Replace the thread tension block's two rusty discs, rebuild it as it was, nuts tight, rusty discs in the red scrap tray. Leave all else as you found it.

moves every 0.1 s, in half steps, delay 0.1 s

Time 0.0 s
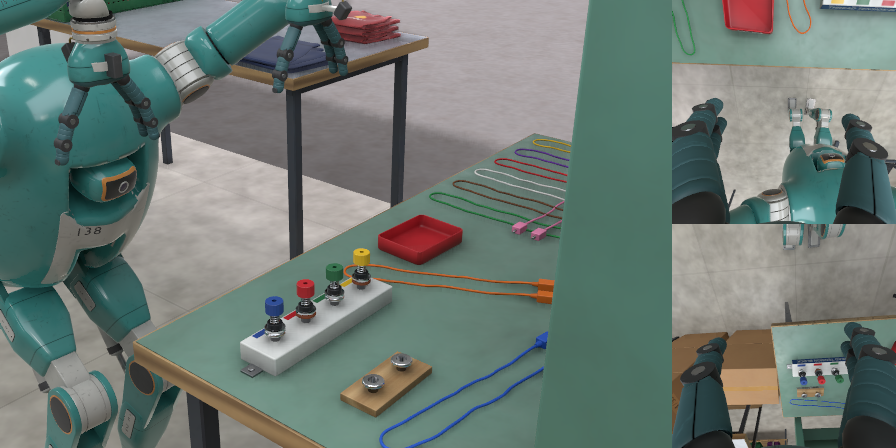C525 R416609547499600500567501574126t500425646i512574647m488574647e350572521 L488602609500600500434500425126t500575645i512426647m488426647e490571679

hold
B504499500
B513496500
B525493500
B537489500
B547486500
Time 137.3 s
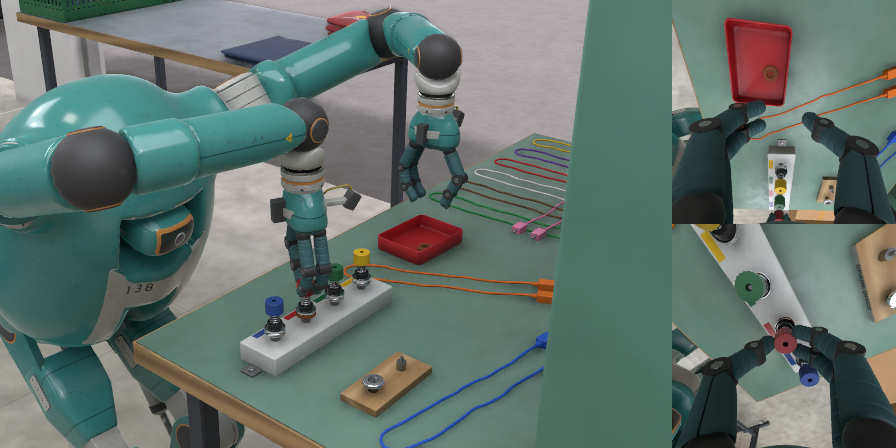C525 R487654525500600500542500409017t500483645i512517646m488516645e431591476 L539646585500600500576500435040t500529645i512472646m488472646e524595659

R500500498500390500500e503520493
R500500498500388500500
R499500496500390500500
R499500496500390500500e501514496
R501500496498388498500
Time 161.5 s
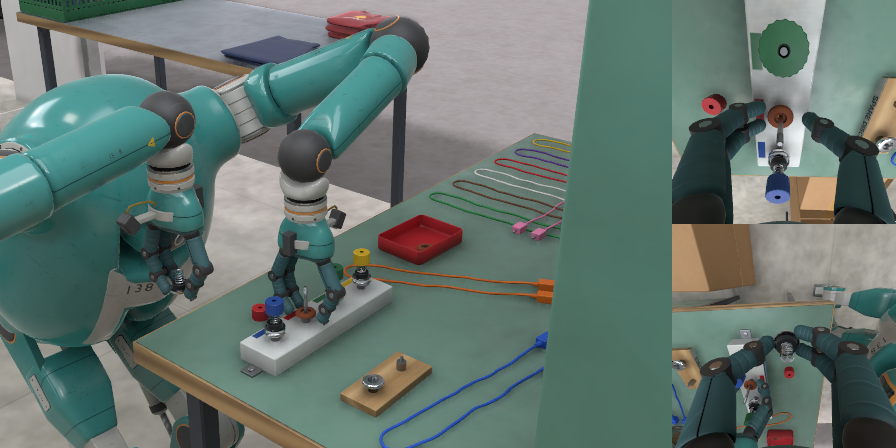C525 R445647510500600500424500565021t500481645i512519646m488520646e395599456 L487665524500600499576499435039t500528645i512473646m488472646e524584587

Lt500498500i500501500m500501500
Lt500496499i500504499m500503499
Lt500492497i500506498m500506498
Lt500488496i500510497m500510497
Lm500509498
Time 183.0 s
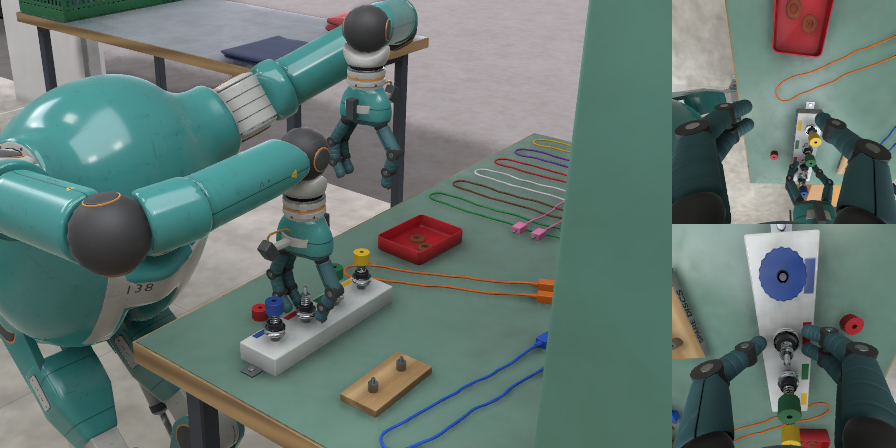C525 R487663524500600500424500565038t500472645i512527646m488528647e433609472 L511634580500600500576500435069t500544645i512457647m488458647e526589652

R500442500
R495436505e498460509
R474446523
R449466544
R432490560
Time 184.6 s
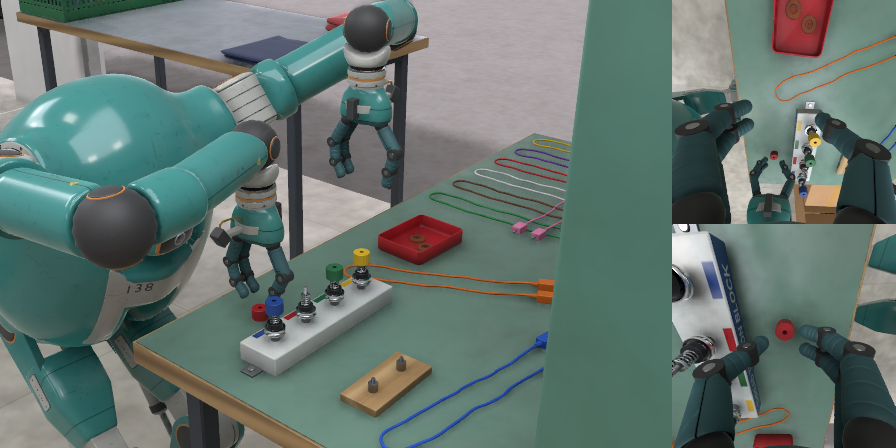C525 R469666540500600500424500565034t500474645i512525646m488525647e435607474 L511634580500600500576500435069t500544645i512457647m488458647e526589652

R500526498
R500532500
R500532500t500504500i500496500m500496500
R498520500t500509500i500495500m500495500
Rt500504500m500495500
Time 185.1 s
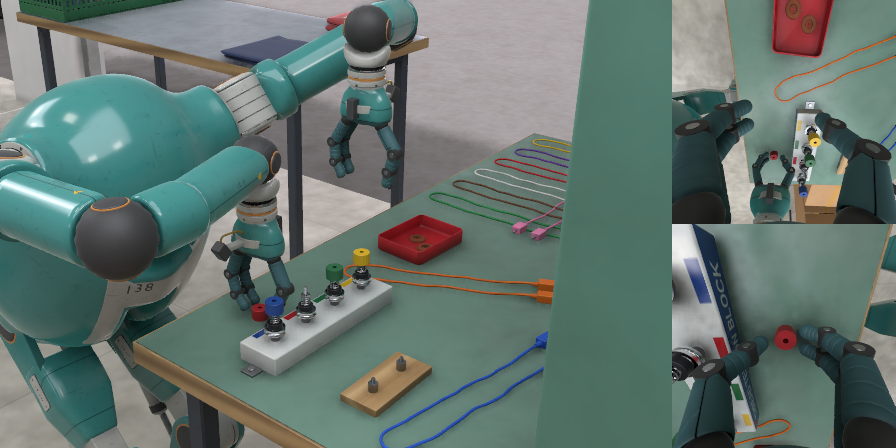C525 R469672540500600500424500565034t500474645i512525646m488525647e435611473 L511634579500600500576500435069t500544645i512457647m488458647e526589652

Rt500504500i500495500m500495500
Rt500503500i500495500m500495500
Ri500495500m500495500
Rt500505499i500497499m500496499
Rt500509496i500493497m500493497
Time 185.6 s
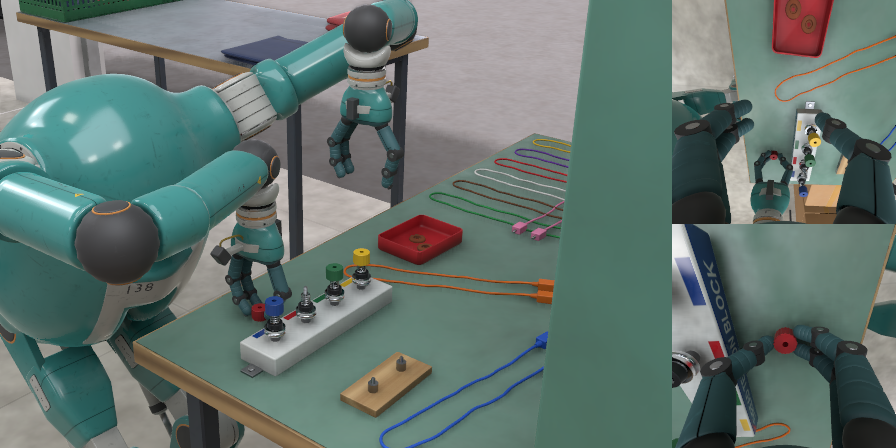C525 R469673540500600500424500565019t500481645i512518647m488517647e435612473 L511634579500600500576500435069t500544645i512457647m488458647e526589652

Rt500513494i500491496m500491496
Rt500512495m500492497
Rt500510497i500492498m500493498
hold
hold
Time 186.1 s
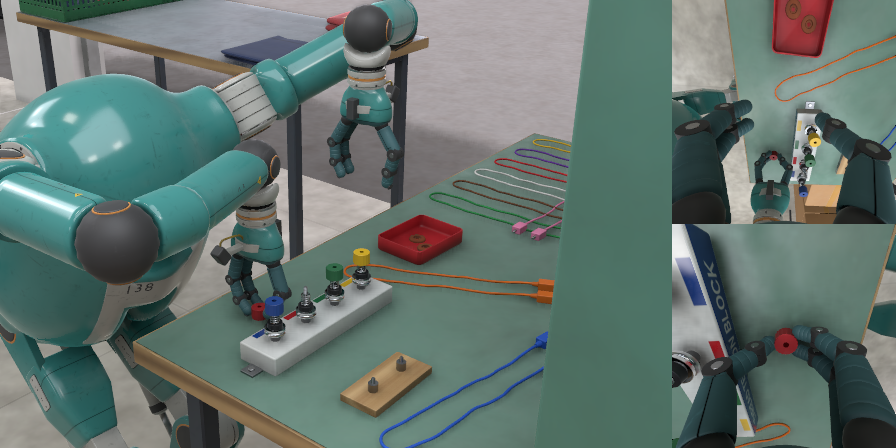C525 R469673540500600500424500565016t500484644i512517646m488516646e435612473 L511634579500600500576500435069t500544645i512457647m488458647e526589652

Ri500491497
R500498500
R500486500
R500470500500498500500t500508497i500492497m500494498
R500450500500484500500
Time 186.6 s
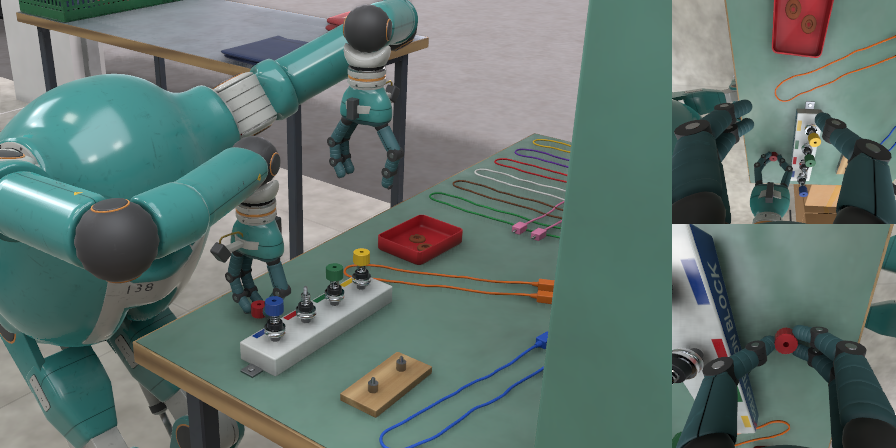C525 R469672540500600500424500565016t500484645i512517646m488516646e435611473 L511634579500600500576500435069t500544645i512457647m488458647e526589652

R500432500500470500500i500493498e493460503 Le500500498
R504418497500458500500e493454505
R507414495500450500500e493462503
R516432487500444500500e494474503
R525456479500442500500
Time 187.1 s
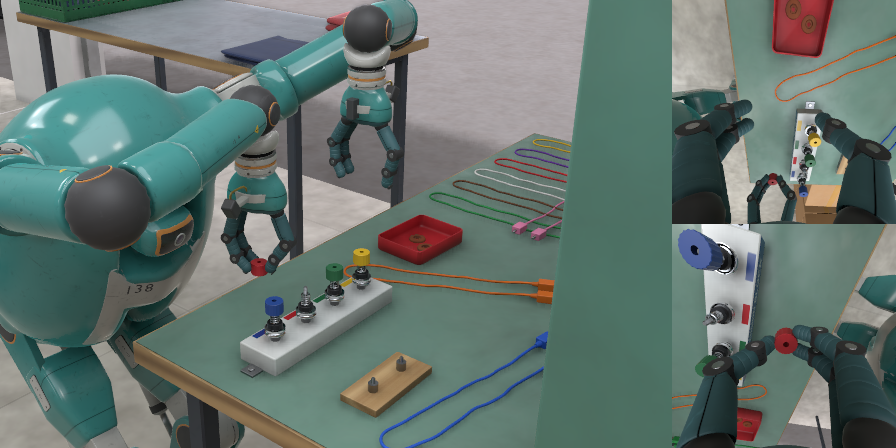C525 R470651539500600500406500535016t500483645i512517646m488516646e433602474 L511634580500600500576500435069t500544645i512457647m488458647e526589652

R533480471498442500500
R539494468498442500500t500509497i500491497m500493498
R541500468500442500500t500511496i500490497m500492498
R541500468500444500500i500490496m500492497
R539500468500446498500i500489496m500491497
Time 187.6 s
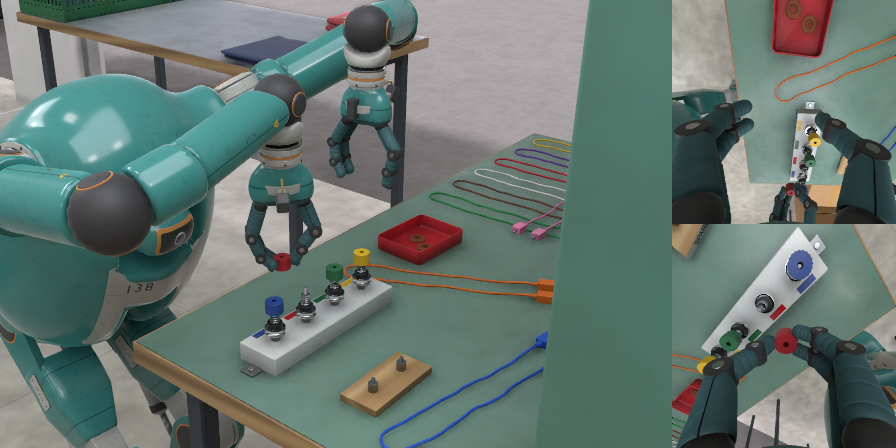C525 R480647531500600500402500482016t500484645i512517646m488516646e434603474 L511634580500600500576500435069t500544645i512457647m488458647e526589652

R533502471500452498500i500490497m500492497
R525510479498464498500t500509497i500492498m500494498e502504502
R516518487498478500500
R507512495500490500500t500507498i500493498m500495499
R502504500i500494498m500496499
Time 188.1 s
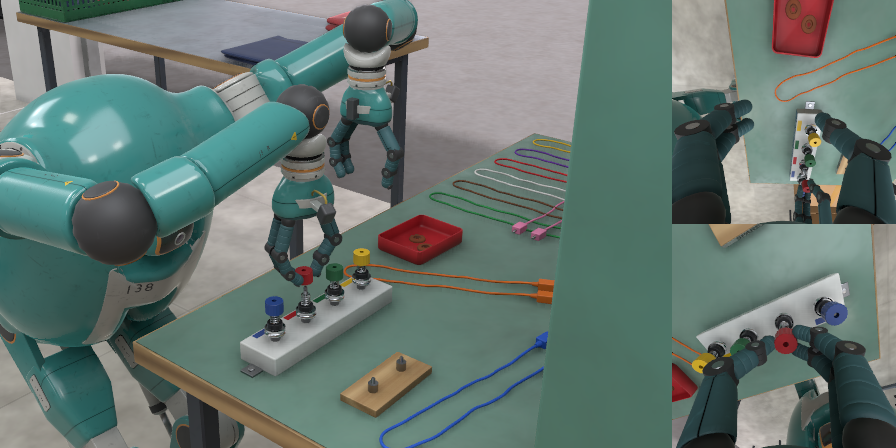C525 R487650525500600500413500451016t500483645i512517647m488516646e435606474 L511634580500600500576500435069t500544645i512457647m488458647e526589652

R500500500500500498500t500506498
hold
Rt500505498i500495498m500497499
R500502500
R500504502
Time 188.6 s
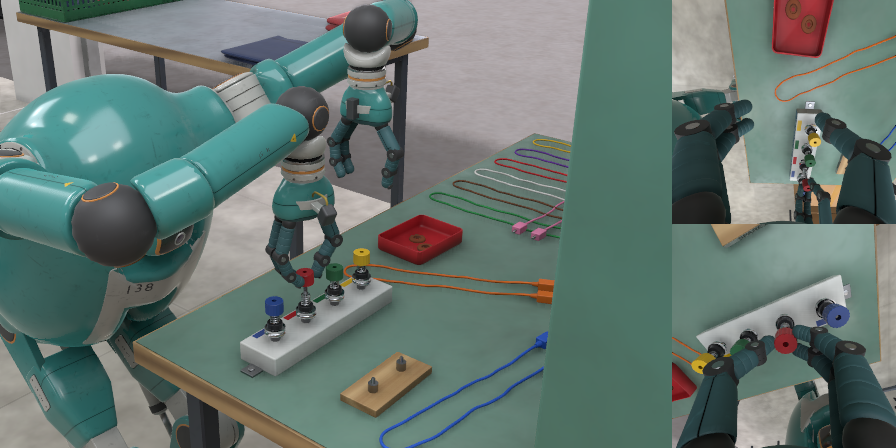C525 R487650525501600500413500450017t500483645i512517647m488516647e435607474 L511634579500600500576500435069t500544645i512457647m488458647e526589652

R500506502
R500508500t500506498
R500510500m500496499
R502512500
R502512500
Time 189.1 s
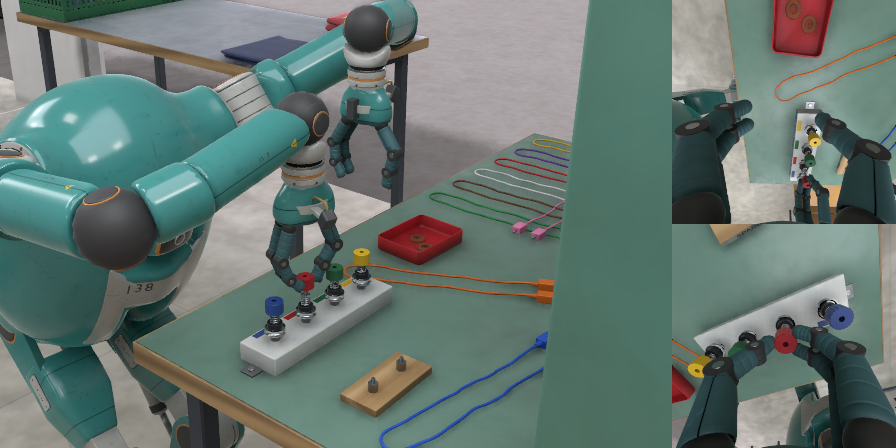C525 R487652525500600500413500450017t500483645i512517646m488516647e435608474 L511634579500600500576500435069t500544645i512457647m488458647e526589652

R500510500
R500506500
hold
hold
R500502498500544500500
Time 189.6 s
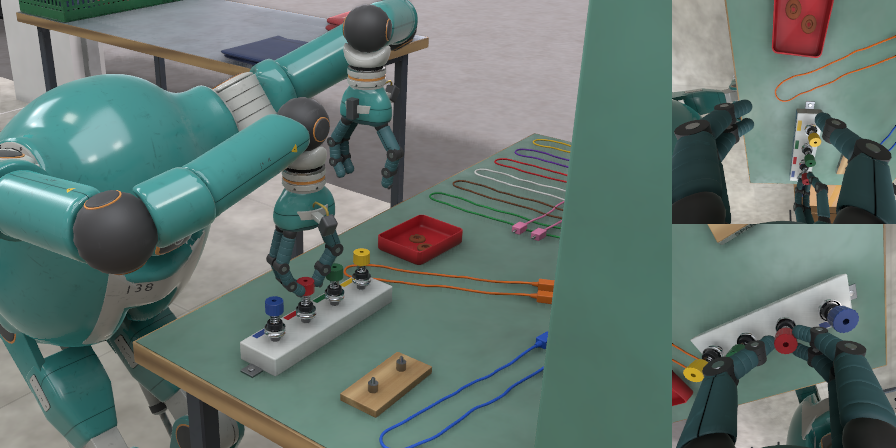C525 R487654525501600500413500450016t500483645i512517646m488516647e435609473 L511634580500600500576500435069t500544645i512457647m488458647e526589652

R500502498502590500500
R502502498502608500500t500507498e498486500
R501500496500610502500t500508497i500494498m500495498
R499500496500610502500i500493498
R499502496502610500500t500508497m500494498e493488497
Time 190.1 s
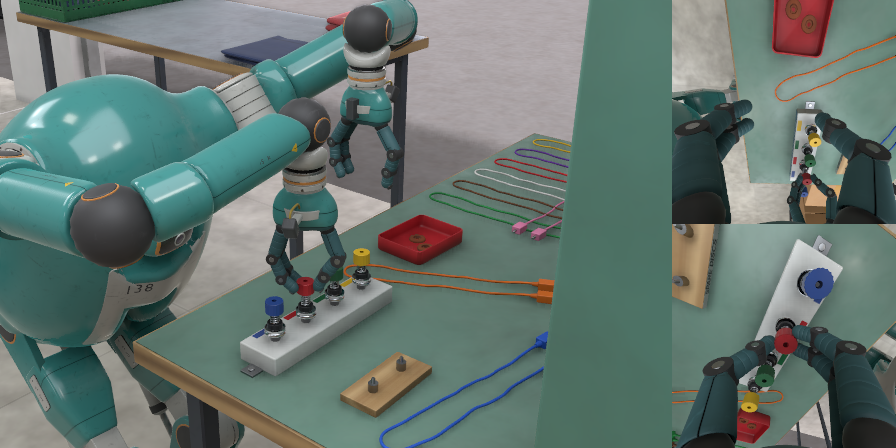C525 R487654525500600500405500531016t500483645i512517646m488516647e434607473 L511634580500600500576500435069t500544645i512457647m488458647e526589652

R498500498502610500500
R498500498500610500500t500509497i500492498m500493498
R498502498500610500500e494484499
R498500498500610500500
R496500499502608500500
